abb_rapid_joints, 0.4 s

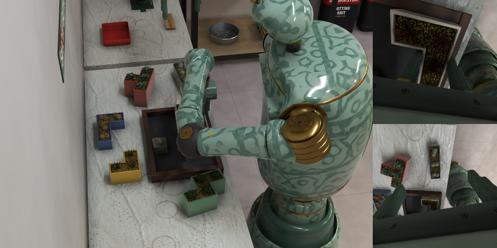R joints 154 77 -117 109 -127 142 -139, 401 -421 281, 0 -1 -100, -90 -44 0, 110. L joints 77 -15 -79 90 115 -134 -112, 344 -149 57, 0 0 -100, -99 -16 0, 44. Torso joints 256. Base. Camera 374 1191 1191, 0 -75 -66, -100 -1 0
T_ROB_R: MoveAbsJ [153.8,76.7,-116.7,108.6,-126.8,142.0,-139.1], vmax, fine, tool0;
T_ROB_R: g_MoveTo 110.0;
T_ROB_L: MoveAbsJ [76.8,-15.2,-79.1,89.5,115.1,-134.4,-111.9], vmax, fine, tool0;
T_ROB_L: g_MoveTo 43.8;
Set_torso [255.7];
Set_base [0.0,0.0,0.0];

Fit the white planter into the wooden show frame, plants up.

T_ROB_L: MoveAbsJ [75.6,-15.0,-79.4,89.5,113.4,-134.0,-112.6], vmax, fine, tool0;
T_ROB_L: g_MoveTo 30.4;
